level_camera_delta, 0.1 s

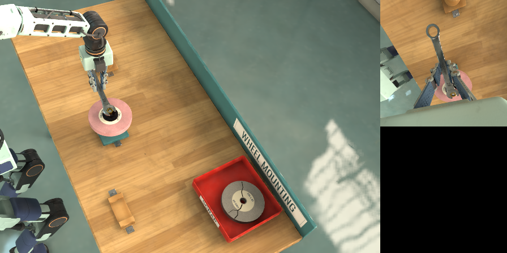R -174 1183 914, 0 100 -1, 91 1 41, 18. Camera 1324, 11 83 54, 99 -13 0

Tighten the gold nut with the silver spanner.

R520500507501516499482
